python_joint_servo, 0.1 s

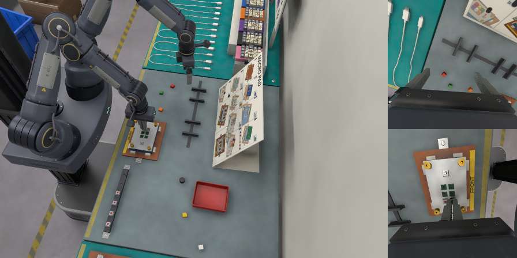R joints -81 73 -56 113 60 47 81, 339 26 856, 0 0 -100, -100 0 0, 3. L joints -4 33 -19 97 -13 47 17, 477 299 927, 1 0 -100, 34 -94 1, 110. Torso joints 538. Base. Camera 636 -608 1912, -7 53 -85, 99 16 2
right.servo_j([-1.406, 1.266, -0.984, 1.975, 1.042, 0.814, 1.415])
right.gripper.move(0.003)
left.servo_j([-0.072, 0.574, -0.326, 1.699, -0.223, 0.828, 0.289])
left.gripper.move(0.110)
torso.move(0.538)
base.move(0.000, 0.000, 0.000)

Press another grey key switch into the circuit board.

right.servo_j([-1.397, 1.265, -0.969, 1.981, 1.056, 0.797, 1.392])
right.gripper.move(0.000)
